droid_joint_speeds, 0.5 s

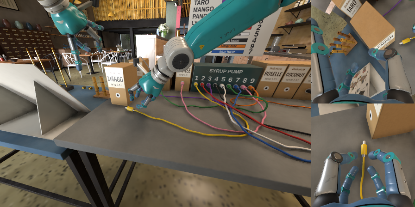R joints 94 34 -110 88 -108 17 -7, 552 -7 61, 37 53 -76, 27 -85 -46, 32, tips 0 -23 123, 24 0 123, 0 23 123, -23 0 123. L joints 107 50 -104 88 -94 39 -45, 635 136 234, 59 -26 -76, -40 -92 0, 33, tips 0 23 123, 94 0 110, 0 -23 123, -94 0 110. Torso joints 444. Base. Head -9 28. Camera 167 -14 245, 88 -14 -46, -15 -99 0

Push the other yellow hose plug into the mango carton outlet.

[-0.06, -0.28, -0.02, -0.39, 0.31, -0.03, -0.23, 0.74, 0.000, 0.000, 0.000, 0.000, 0.000, 0.000, 0.000, 0.000, 0.000, 0.000, 0.000, 0.000, 0.00, 0.00, 0.00, 0.00, 0.00, 0.00, 0.00, 0.74, 0.000, 0.000, 0.000, 0.000, 0.000, 0.000, 0.000, 0.000, 0.000, 0.000, 0.000, 0.000, 0.000, 0.000, 0.000, 0.000, 0.00, 0.00]
